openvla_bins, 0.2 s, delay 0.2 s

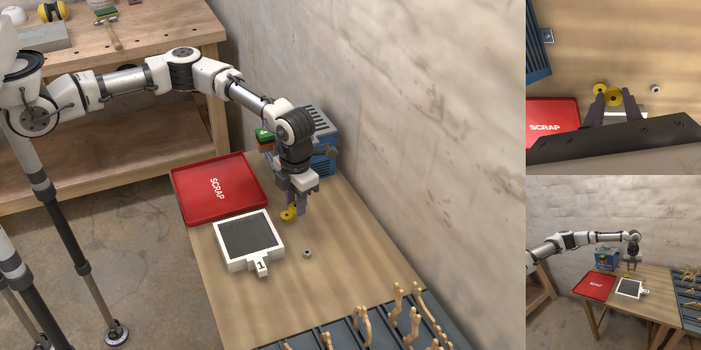R 77 71 1135, 5 76 65, 54 53 -66, 31. Base. Camera 865, -6 -76 -65

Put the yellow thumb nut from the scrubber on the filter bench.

129 141 131 129 130 131 50 128 128 128
